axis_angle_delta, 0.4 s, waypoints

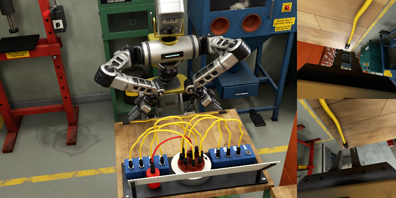R 257 -257 49, -6 -71 -70, 100 -8 0, 24. L 295 195 49, 6 70 -71, -100 9 0, 24. Base. Camera 1681 -372 1168, -80 12 -58, 19 98 -6

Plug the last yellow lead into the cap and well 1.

right position: -0.2 -2.4 -3.5; rotation: 1.00 -0.06 0.00 0.7
left position: 0.3 2.5 -3.6; rotation: -0.07 -0.01 1.00 0.5; gripper: 2.4
base: 0.0 0.0 0.0
